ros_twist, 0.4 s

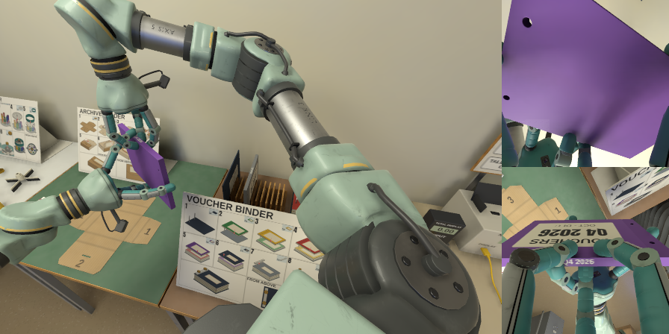R 552 -222 434, 0 0 -100, -82 57 0, 18, tips 0 -19 147, 17 9 146, -11 7 144. L 535 -220 364, -7 -100 -5, 48 1 -88, 142, tips 0 91 141, 77 -44 142, -81 -48 139. Base. Head -49 40. Camera 84 -66 724, 50 -57 -65, -75 -66 0

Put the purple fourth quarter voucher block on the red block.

right_twist: {linear: {x: 0.000, y: 0.001, z: -0.003}, angular: {x: 0.00, y: 0.00, z: 0.00}}
right_gripper: {position: 0.026}
right_thumb: {thumb_x: 0.000, thumb_y: -0.026, thumb_z: 0.007}
right_index: {index_x: 0.027, index_y: 0.001, index_z: 0.006}
right_middle: {middle_x: -0.046, middle_y: 0.028, middle_z: 0.025}
left_twist: {linear: {x: 0.000, y: 0.000, z: 0.000}, angular: {x: 0.00, y: 0.00, z: 0.00}}
left_gripper: {position: 0.142}
left_thumb: {thumb_x: 0.000, thumb_y: 0.000, thumb_z: 0.000}
left_index: {index_x: 0.002, index_y: -0.002, index_z: -0.002}
left_middle: {middle_x: -0.002, middle_y: 0.003, middle_z: 0.000}
cmd_vel: {linear: {x: 0.000, y: 0.000}, angular: {z: 0.000}}
head: {pan: 0.00, tilt: 0.00}
